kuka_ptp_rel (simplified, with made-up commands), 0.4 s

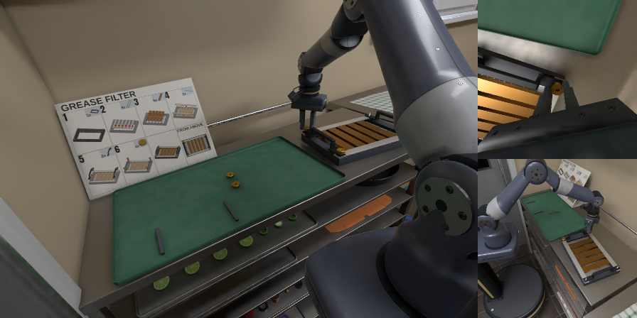R joints 5 56 57 0 66 -140, 642 -49 57, 1 0 -100, 70 71 0, 24. Torso joints 532. Base. Camera -83 298 417, 85 -9 -52, -17 -98 -10

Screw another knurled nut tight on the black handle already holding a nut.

PTP_REL {A1 -0.14, A2 -0.02, A3 -0.11, A4 -0.14, A5 -0.03, A6 48.08}
GRIP(12.5)
